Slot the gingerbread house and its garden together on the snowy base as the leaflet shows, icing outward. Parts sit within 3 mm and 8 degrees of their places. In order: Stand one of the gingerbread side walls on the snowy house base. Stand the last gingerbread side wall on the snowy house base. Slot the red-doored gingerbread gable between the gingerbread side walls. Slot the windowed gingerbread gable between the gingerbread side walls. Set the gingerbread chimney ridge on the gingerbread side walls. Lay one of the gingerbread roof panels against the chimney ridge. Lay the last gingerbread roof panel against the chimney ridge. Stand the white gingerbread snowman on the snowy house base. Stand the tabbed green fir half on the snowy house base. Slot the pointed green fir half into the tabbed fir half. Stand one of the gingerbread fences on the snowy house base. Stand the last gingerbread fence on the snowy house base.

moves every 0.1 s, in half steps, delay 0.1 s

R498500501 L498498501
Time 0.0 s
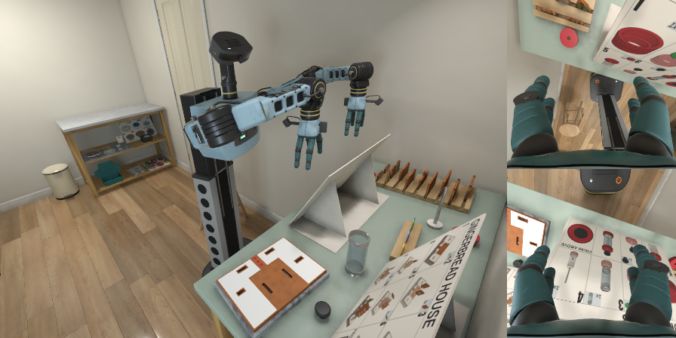C526 R540587440500600500547500588112t519434631i519566631m481566631r481434631e476543400 L597585500500600500453500412112t519566631i519434631m481434631r481566631e566542569

R498494501 L498494501
R498482501e503486501 L498484501e501486496
R498466501e503468501 L496466501e501468497
R496450501e503452501 L496450501e501452497
R496436501e503444501 L496436501e501444496
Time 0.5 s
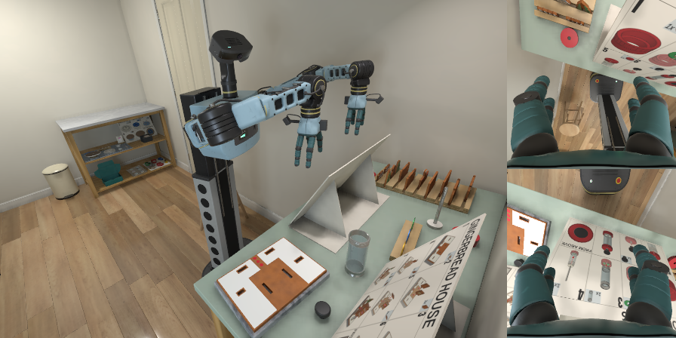C526 R540584440500600500547500588112t519434631i519566631m481566631r481434631e476539400 L597582500500600500453500412112t519566631i519434631m481434631r481566631e566538569

R496434501e503442501 L496434501e500442494
R498436501e503442501 L498436501e500442494
R498442501e503444501 L498440501e501444496
R498444501e503444501 L498444501e501444496
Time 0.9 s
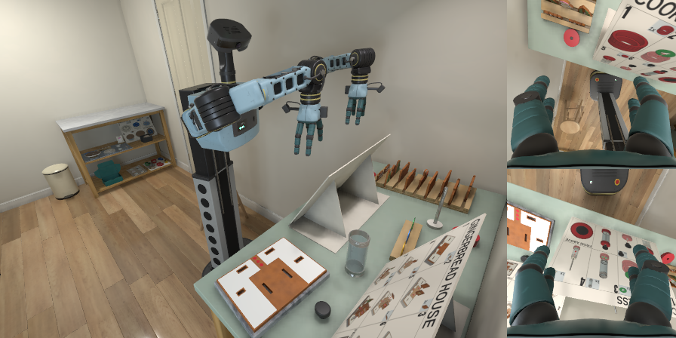C526 R540573440500600500547500588112t519434631i519566631m481566631r481434631e476529400 L597571500500600500453500412112t519566631i519434631m481434631r481566631e565528569

R498444501e503446501 L498444501e501446496
R498446501e503448501 L496446501e501446496
R498450501e502450499 L496450501e501450497
R496462501e502454499 L496460501e502454499
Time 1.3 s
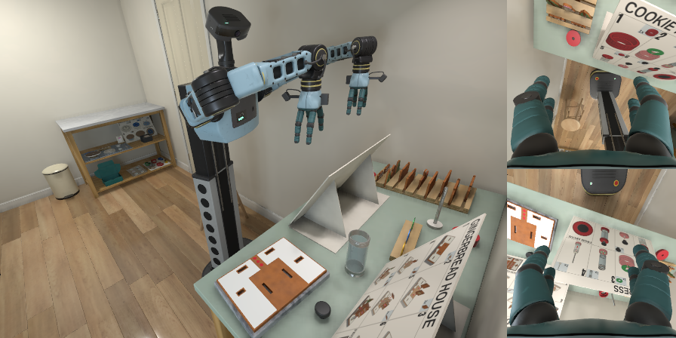C526 R540564440500600500547500588112t519434631i519566631m481566631r481434631e476520400 L597562500500600500453500412112t519566631i519434631m481434631r481566631e565519569

R496478501
hold
R498496501
hold
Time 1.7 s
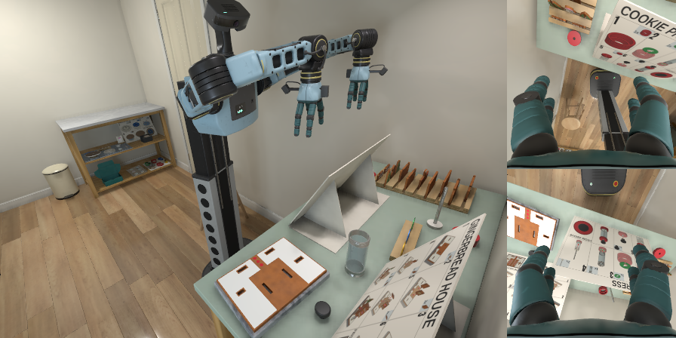C526 R540560440500600500547500588112t519434631i519566631m481566631r481434631e476516400 L597558500500600500453500412112t519566631i519434631m481434631r481566631e566515569

hold
hold
B501500499
B506500491
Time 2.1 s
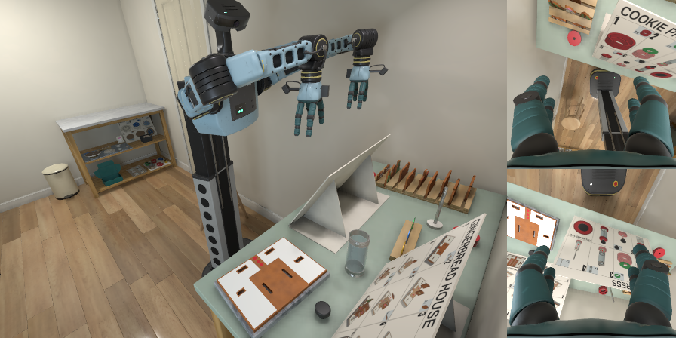C526 R540560440500600500547500588112t519434631i519566631m481566631r481434631e476516399 L597558500500600500453500412112t519566631i519434631m481434631r481566631e566515569

B515498475
B526497458
B535496445
B540495437
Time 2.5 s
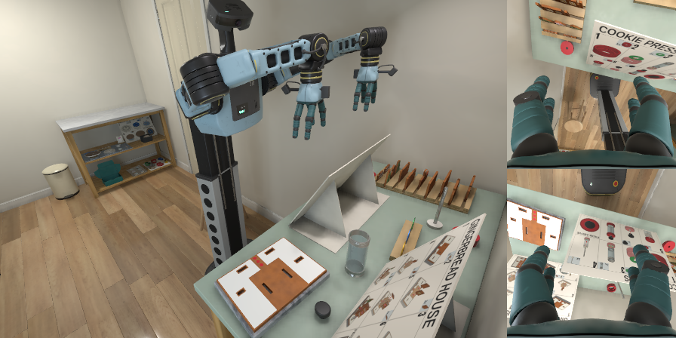C526 R538560426500600500557500582112t519434631i519566631m481566631r481434631e471516393 L602558479500600500443500418112t519566631i519434631m481434631r481566631e579515550

B541494434
B539495437
B534496445
B526497458
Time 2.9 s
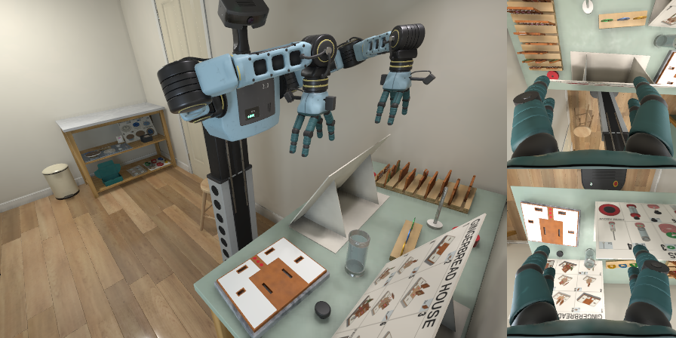C526 R534560401500600501571500570112t519434631i519566631m481566631r481434631e460516382 L606558441500600500429500430112t519566631i519434631m481434631r481566631e597515518

B515498475
hold
hold
hold
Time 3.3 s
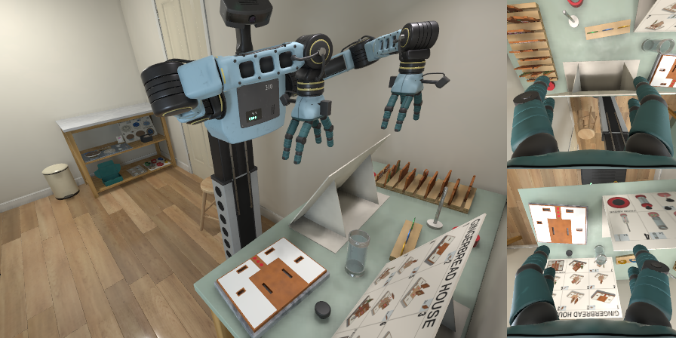C526 R531560396500600500574500567112t519434631i519566631m481566631r481434631e457516380 L605558433500600500426500433112t519566631i519434631m481434631r481566631e600515510

hold
L502502495
hold
hold
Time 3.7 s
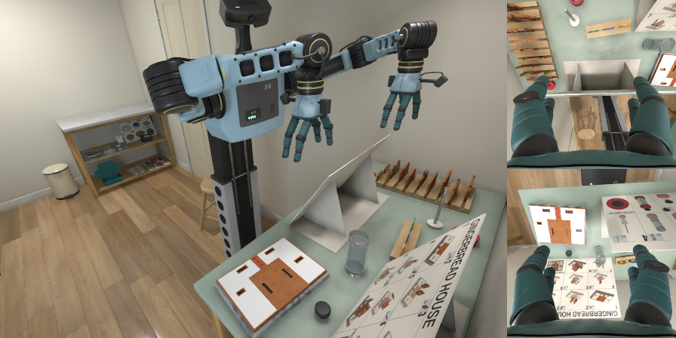C526 R532560396500600500574500567112t519434631i519566631m481566631r481434631e458516380 L606558433500600500426500433112t519566631i519434631m481434631r481566631e599515509

hold
hold
hold
hold
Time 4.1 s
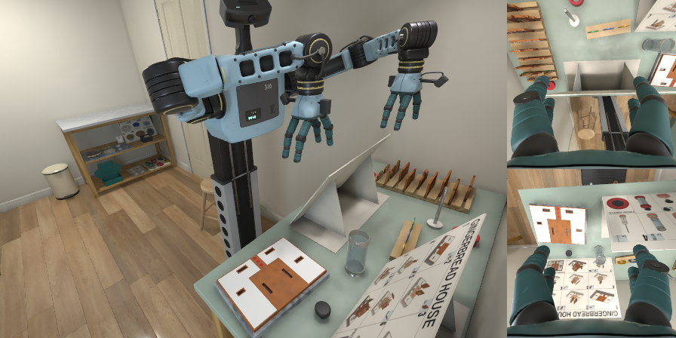C526 R531560396500600500574500567112t519434631i519566631m481566631r481434631e457516380 L606558434500600500426500433112t519566631i519434631m481434631r481566631e599515509

hold
R480500490500490500500 L501502504t500490500i500510500m500510500r500490500
R457498479500476500500 L505508509t500488500i500512500m500512500r500488500
R423498462500458500500 L516518520t500489500i500511500m500511500r500489500
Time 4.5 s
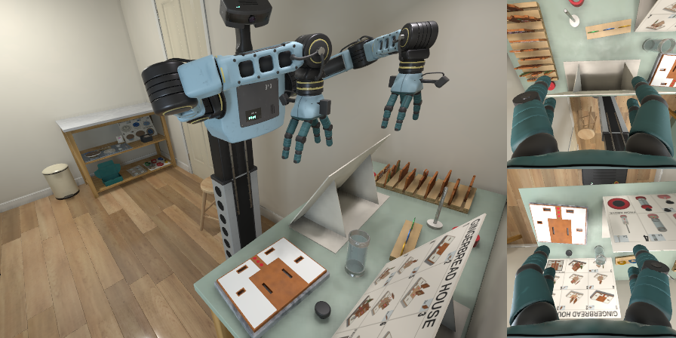C526 R529560395500600500571500571112t519434631i519566631m481566631r481434631e455517379 L606559434500600500426500433101t519558631i519441632m481441632r481559632e600515510

R398498447500444500500 L528530530t500489500i500511500m500511500r500489500
R382500438500436500500 L539544539t500489500i500511500m500511500r500489500
R377500433500432500500e384532509 L548554547t500489500i500511500m500511500r500489500
R376500432499432503500 L555560553500492500500t500489500i500511500m500511500r500489500
